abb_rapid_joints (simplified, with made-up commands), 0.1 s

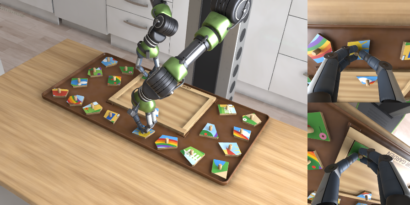R joints -49 -26 96 -36 -84 -67, 234 -135 41, -3 4 -100, -55 84 5, 1, tips 0 -9 145, 12 9 147, -12 9 147. L joints -15 21 45 44 -65 81, 521 26 34, 0 0 -100, -9 -100 0, 1, tips 0 9 146, 12 -11 147, -12 -9 147. Torso joints 779. Base. Camera 1420 594 963, -68 -40 -61, -53 85 4
T_ROB_R: MoveAbsJ [-48.6,-25.5,96.2,-36.0,-83.7,-66.5], v10, fine, tool0;
T_ROB_R: g_MoveTo 1.0;
T_ROB_R: Set_thumb [0.0,-9.2,145.1];
T_ROB_R: Set_index [11.5,8.8,146.5];
T_ROB_R: Set_middle [-11.5,8.9,146.6];
T_ROB_L: MoveAbsJ [-15.5,20.6,44.9,44.2,-65.1,80.8], v10, fine, tool0;
T_ROB_L: g_MoveTo 1.2;
T_ROB_L: Set_thumb [0.0,8.6,145.5];
T_ROB_L: Set_index [11.5,-10.7,146.7];
T_ROB_L: Set_middle [-11.5,-8.9,146.9];
Set_torso [779.3];
Set_base [0.0,0.0,0.0];

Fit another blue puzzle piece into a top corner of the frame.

T_ROB_R: MoveAbsJ [-48.7,-25.7,96.1,-36.0,-83.6,-66.3], v10, fine, tool0;
T_ROB_R: g_MoveTo 0.2;
T_ROB_R: Set_thumb [0.0,-7.1,144.9];
T_ROB_R: Set_index [11.5,7.2,146.2];
T_ROB_R: Set_middle [-11.5,7.2,146.2];
T_ROB_L: MoveAbsJ [-15.5,18.5,51.3,43.0,-68.1,84.0], v300, fine, tool0;
T_ROB_L: g_MoveTo 0.0;
T_ROB_L: Set_thumb [0.0,4.0,144.5];
T_ROB_L: Set_index [11.5,-7.3,146.2];
T_ROB_L: Set_middle [-11.5,-6.9,146.3];
